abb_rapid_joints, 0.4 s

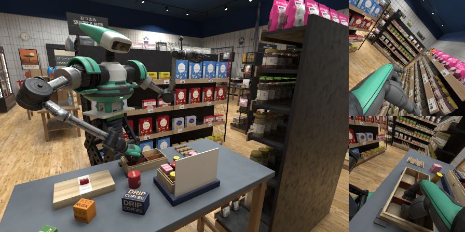R joints 68 71 -113 111 122 -23 -50, 295 -167 36, -26 23 -94, 54 84 5, 9, tips 15 35 124, 24 58 125, 6 59 125, -10 43 56, -22 42 51. L joints 42 33 10 129 -5 -98 105, 473 428 605, 99 1 -13, 2 -100 5, 72, tips 15 12 123, 15 -106 124, 6 -43 74, -10 -40 66, -21 -39 60. Torso joints 390. Base. Camera 892 -828 518, -45 85 -26, 88 47 1
T_ROB_R: MoveAbsJ [68.4,70.6,-113.3,110.8,122.2,-23.4,-49.7], vmax, fine, tool0;
T_ROB_R: g_MoveTo 8.8;
T_ROB_R: Set_thumb [14.6,35.1,123.9];
T_ROB_R: Set_index [23.8,58.4,125.5];
T_ROB_R: Set_middle [6.4,59.4,124.9];
T_ROB_R: Set_ring [-10.0,43.0,56.0];
T_ROB_R: Set_little [-22.0,42.2,50.9];
T_ROB_L: MoveAbsJ [41.5,32.8,9.6,129.5,-5.3,-97.6,105.3], vmax, fine, tool0;
T_ROB_L: g_MoveTo 71.7;
T_ROB_L: Set_thumb [15.1,12.3,123.0];
T_ROB_L: Set_index [15.4,-105.5,123.8];
T_ROB_L: Set_middle [6.0,-43.4,74.0];
T_ROB_L: Set_ring [-9.7,-39.9,66.2];
T_ROB_L: Set_little [-20.8,-38.5,59.8];
Set_torso [390.2];
Set_base [0.0,0.0,0.0];

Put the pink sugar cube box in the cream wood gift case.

T_ROB_R: MoveAbsJ [74.7,77.3,-113.1,118.5,115.3,-27.1,-40.1], vmax, fine, tool0;
T_ROB_R: g_MoveTo 9.8;
T_ROB_R: Set_thumb [14.8,34.5,123.9];
T_ROB_R: Set_index [23.8,59.4,125.5];
T_ROB_R: Set_middle [6.6,60.0,124.9];
T_ROB_R: Set_ring [-10.0,43.0,59.0];
T_ROB_R: Set_little [-22.0,42.2,52.9];
T_ROB_L: MoveAbsJ [37.2,30.2,17.4,130.1,16.2,-97.7,91.4], vmax, fine, tool0;
T_ROB_L: g_MoveTo 47.5;
T_ROB_L: Set_thumb [15.2,-5.2,124.3];
T_ROB_L: Set_index [15.4,-86.7,125.1];
T_ROB_L: Set_middle [6.0,-43.3,73.9];
T_ROB_L: Set_ring [-9.8,-40.0,65.9];
T_ROB_L: Set_little [-20.5,-38.4,59.8];
Set_base [0.1,0.0,0.0];
